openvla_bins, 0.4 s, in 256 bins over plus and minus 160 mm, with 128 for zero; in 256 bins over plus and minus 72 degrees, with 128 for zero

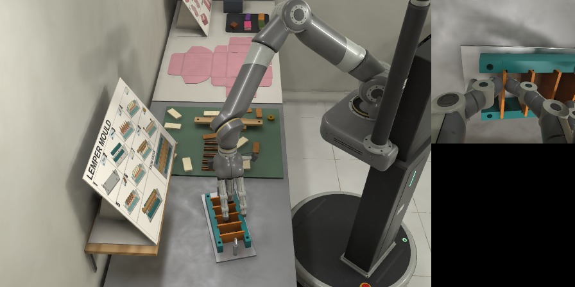R 42 171 1591, 2 82 57, 19 56 -81, 0, tips 0 -12 176, 30 101 174, 0 11 178, -30 104 173. Base. Camera 1269, -2 -74 -68

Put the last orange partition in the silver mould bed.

128 125 125 128 128 128 11 128 121 130 128 128 128 128 136 130 128 128 128 128 128 128
